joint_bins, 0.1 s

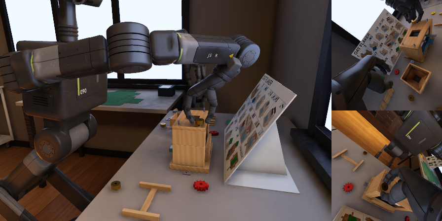R joints 107 5 -106 46 134 -115 -136, 508 -71 169, -1 1 -100, -100 2 1, 29, tips 15 24 124, 24 69 125, 7 68 125, -10 40 66, -22 40 59. L joints 116 73 -94 120 92 -65 17, 446 256 222, 0 0 -100, -85 53 0, 26, tips 15 -26 124, 24 -67 125, 6 -67 125, -10 -40 66, -22 -39 59. Torso joints 225. Base. Camera 573 -701 377, -25 93 -28, 97 25 -2

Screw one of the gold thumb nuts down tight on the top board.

135 121 107 130 133 131 99 77 128 128 128 128 128 128 128 128 128 128 128 128 128 128 128 127 128 128 128 127 129 128 70 128 128 128 128 128 128 128 128 128 128 128 128 128 128 128 129 128 128 128
